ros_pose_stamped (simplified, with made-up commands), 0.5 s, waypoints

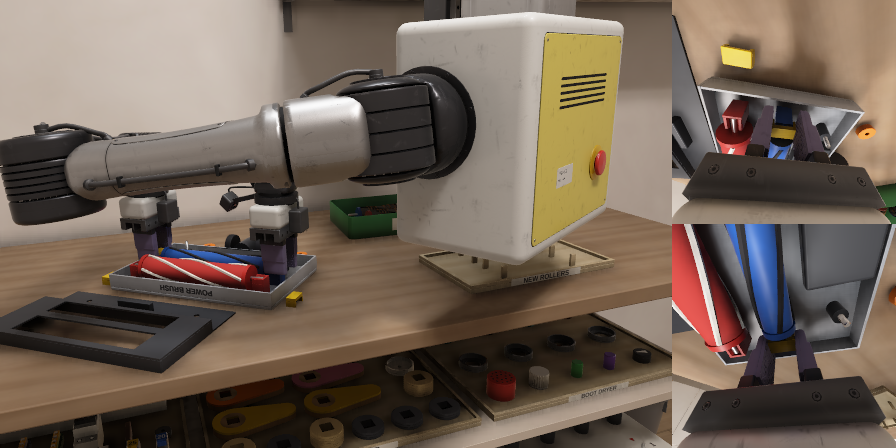R 322 141 45, 0 0 -100, 36 -93 0, 27. L 552 230 45, 1 0 -100, 36 -93 1, 27. Base. Camera -334 730 352, 64 -72 -27, -75 -66 -3
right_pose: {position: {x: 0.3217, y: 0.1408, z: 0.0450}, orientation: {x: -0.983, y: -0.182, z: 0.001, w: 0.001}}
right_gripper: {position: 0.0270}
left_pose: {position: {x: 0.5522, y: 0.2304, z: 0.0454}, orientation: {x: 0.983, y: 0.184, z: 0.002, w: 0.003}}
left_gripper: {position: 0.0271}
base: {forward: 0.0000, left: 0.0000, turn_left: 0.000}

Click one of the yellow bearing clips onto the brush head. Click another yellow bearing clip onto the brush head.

right_pose: {position: {x: 0.3218, y: 0.1409, z: 0.0480}, orientation: {x: -0.983, y: -0.181, z: 0.002, w: 0.000}}
right_gripper: {position: 0.0390}
left_pose: {position: {x: 0.5523, y: 0.2304, z: 0.0424}, orientation: {x: 0.983, y: 0.184, z: 0.002, w: 0.003}}
left_gripper: {position: 0.0391}
